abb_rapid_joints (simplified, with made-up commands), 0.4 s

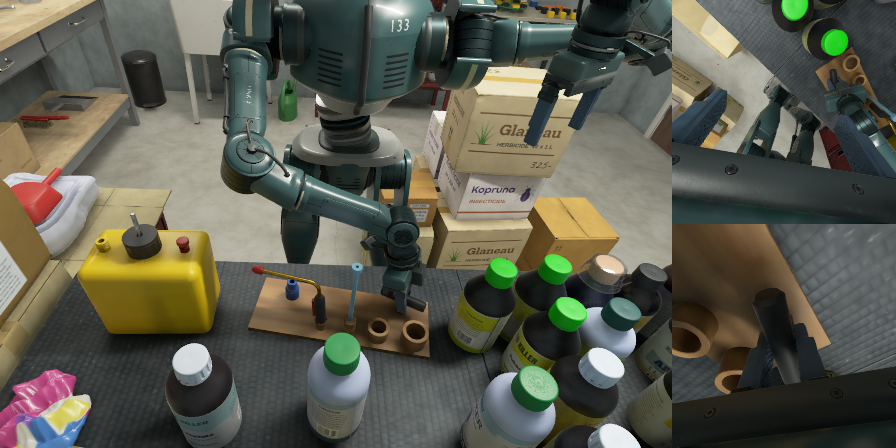R joints 66 -1 -106 79 -117 61 27, 382 116 41, 10 18 -98, -89 46 0, 22. L joints 121 73 -90 122 -66 110 -95, 327 307 439, 1 0 -100, 52 -85 0, 110. Torso joints 445. Base. Camera 908 -79 731, -75 5 -66, 1 100 6
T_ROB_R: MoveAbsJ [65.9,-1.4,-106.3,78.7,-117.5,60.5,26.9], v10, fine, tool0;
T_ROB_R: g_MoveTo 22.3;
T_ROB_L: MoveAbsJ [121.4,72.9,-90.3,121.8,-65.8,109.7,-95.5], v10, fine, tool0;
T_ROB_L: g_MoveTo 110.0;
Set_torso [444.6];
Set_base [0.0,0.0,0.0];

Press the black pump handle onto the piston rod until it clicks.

T_ROB_R: MoveAbsJ [69.1,0.1,-104.4,83.2,-115.5,63.4,27.0], v100, fine, tool0;
T_ROB_R: g_MoveTo 0.0;
Set_base [-0.1,-0.2,0.0];
